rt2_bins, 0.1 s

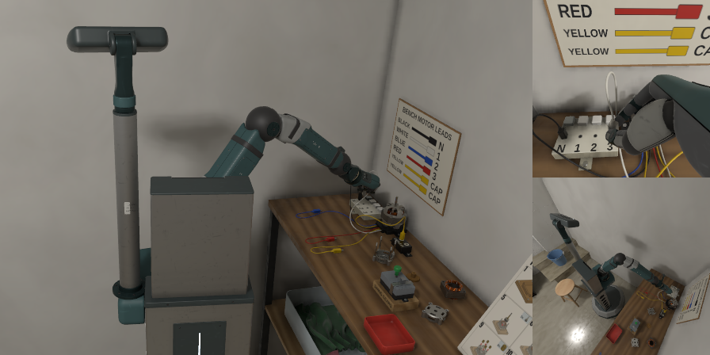R 398 -609 121, 62 -16 -77, -25 -97 0, 1, tips 16 36 123, 16 59 125, 7 45 63. Base. Camera -1311 96 943, 90 -18 -40, -17 -98 7

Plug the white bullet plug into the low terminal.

0 128 128 128 128 128 128 255 128 128 128 128 128 128 128 128 128 135 128 127
